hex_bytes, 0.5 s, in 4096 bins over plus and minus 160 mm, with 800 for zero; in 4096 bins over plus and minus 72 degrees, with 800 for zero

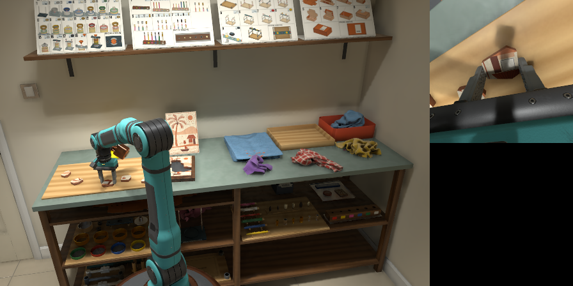R -559 876 1483, 0 100 0, -99 0 11, 55. Base. Camera 905, -1 42 91, 100 3 0

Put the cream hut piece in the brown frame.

72A5FE5CE8038047DF8EC800800800
